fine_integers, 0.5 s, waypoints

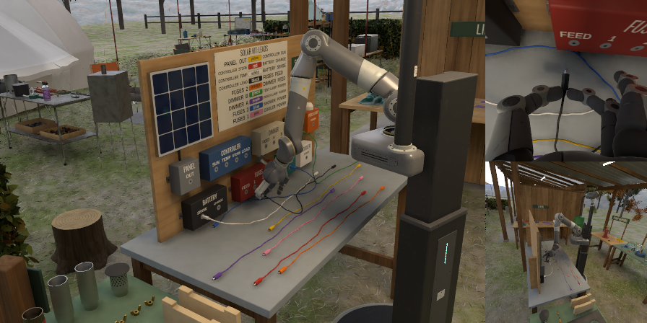R 512 294 66, 47 16 -87, 33 -94 1, 5, tips 0 -18 159, 30 95 176, 0 11 160, -30 95 176. Base. Camera -923 1364 851, 78 -53 -33, -57 -82 -4
51191,29438,6556,-29201,-5044,-7732,517,0,-1764,15930,3035,9481,17612,0,1082,15954,-3034,9494,17619,0,0,0

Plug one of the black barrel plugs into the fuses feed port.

55685,30005,5029,-29591,-3530,-7833,0,0,-182,14907,3034,9542,17627,0,-1004,14628,-3034,9482,17628,3,0,-3
